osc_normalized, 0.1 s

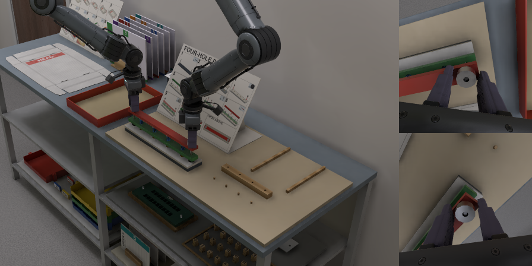R 35 -241 125, 0 0 -100, -65 -76 0, 39. L 29 90 127, 0 0 -100, 41 91 0, 39. Base. Camera -1023 -1422 1145, 58 62 -53, 74 -67 2

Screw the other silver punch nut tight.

[0.000, 0.002, 0.000, -0.001, 0.000, -0.005, 0.17, 0.000, 0.000, 0.000, 0.000, 0.000, 0.000, 0.17, 0.000, 0.000, 0.000]
